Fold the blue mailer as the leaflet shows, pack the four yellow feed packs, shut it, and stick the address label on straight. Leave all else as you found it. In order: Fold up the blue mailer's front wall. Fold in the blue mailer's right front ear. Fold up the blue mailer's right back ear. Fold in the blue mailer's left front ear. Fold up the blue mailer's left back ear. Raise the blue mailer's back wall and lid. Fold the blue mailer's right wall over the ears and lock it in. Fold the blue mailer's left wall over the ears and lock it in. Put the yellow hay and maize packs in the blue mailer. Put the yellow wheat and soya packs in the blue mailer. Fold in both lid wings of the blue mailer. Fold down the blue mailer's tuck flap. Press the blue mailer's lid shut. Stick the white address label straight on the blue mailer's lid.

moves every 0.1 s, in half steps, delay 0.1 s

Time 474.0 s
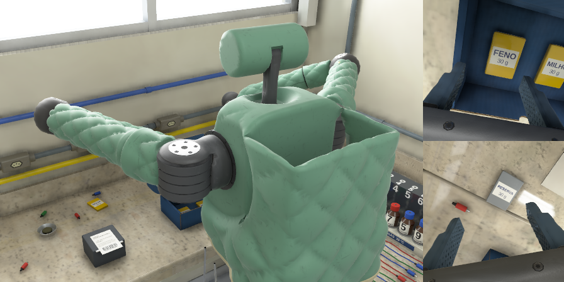C527 R524746722500600499597500474077e634638682 L470759631500600501582500558067e381644569

R585520569503528499500 L412500427498494499500e447494417
R591520568501526498500 L409508425498494499500e449500410
R587520566500524500500 L409510430500494500500e455500412
R589520567502526501500 L404508443500494500500
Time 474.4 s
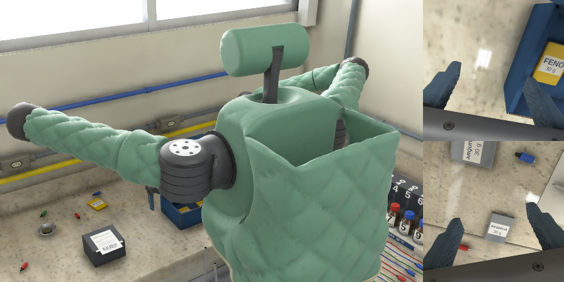C527 R544751739500600499589500454077e643642679 L449760615500600501579499562077e366640544

R591520568502528501500 L397508460499494502500
R588518564501526498500e499514502 L397508492499494502500
R592520566501526498500e494514503 L395510520500492500500e480532448
R587520566500526500500e491518504 L403510548500492500500e490542472
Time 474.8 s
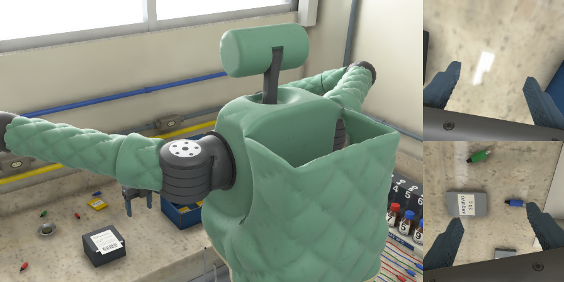C527 R561755751500600500579500439077e648644676 L431762611500600500576500565077e360640531

R589520567500526500500e488522505 L406510560500494500500e499530502
R587518566503526499500e485522508 L413506571502496501500e510514528
R587518566503526499500e479524509 L413506571502494501500e510514535
R576514553500522500500e475524512 L416506570500494500500e514516537
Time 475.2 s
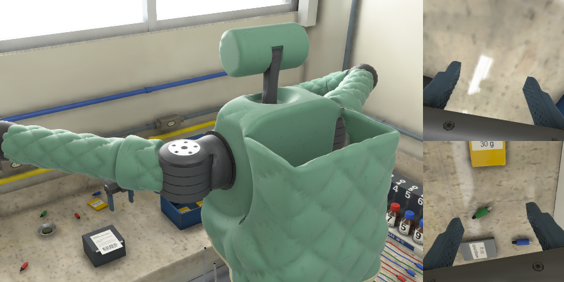C527 R579760766500600500566500425077e650647675 L411764625500600500573500568077e359645527

R559508542500516500500e473520512 L413506571500494500500e516522541
R532502520501508498500 L413506568502494501500e516522545
R511498504e473514512 L413506567501494503500e520524552
Re473506512 L427504558e521524550
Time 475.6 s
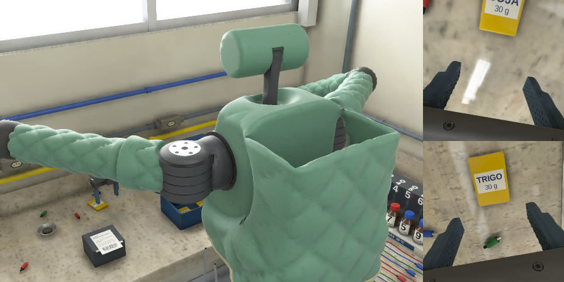C527 R589763774500600499559499419077e649650676 L391766642500600500570500572077e361648534

L446502545502496501500e519524545
R500498496 L470504522e514522533
hold
hold
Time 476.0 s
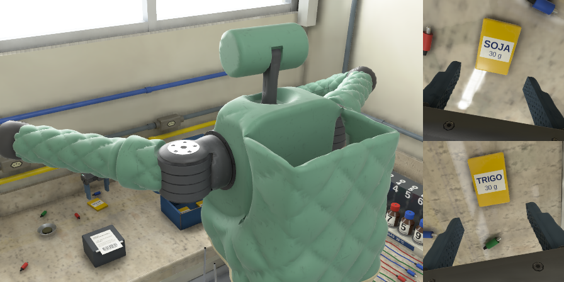C527 R589763774500600500559500419077e649649676 L383767648500600500569500573077e363650538

L500498496
hold
hold
R497496496 L499500497
